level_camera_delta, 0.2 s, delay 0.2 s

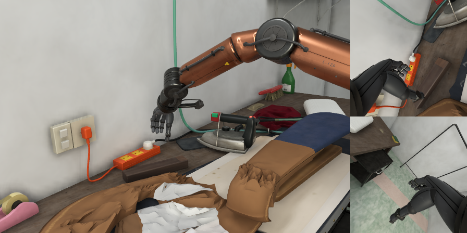R 879 222 858, 0 100 0, 66 0 75, 81, tips 13 -10 103, 18 89 104, 3 90 105, -11 90 102. L -54 389 1048, -12 99 -1, 33 3 -94, 64, tips 13 -1 104, 18 -78 105, 3 -77 105, -10 -78 102. Camera 530, -1 30 95, 100 4 0

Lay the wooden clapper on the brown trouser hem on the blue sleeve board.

L480537514501486502499t500500500i500500500m500500500r500500500
